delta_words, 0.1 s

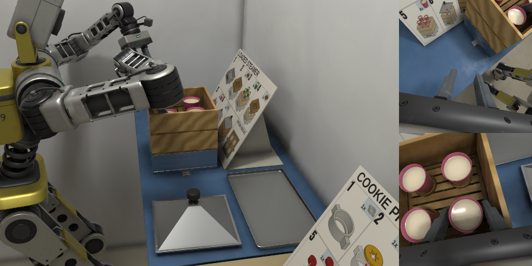R -96 534 1168, 52 85 9, 17 0 -99, 62. L -193 475 1462, 38 87 -31, -64 1 -77, 34. Base. Camera 703, 0 45 89, 100 0 0

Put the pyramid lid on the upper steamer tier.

R up 11 B500500500
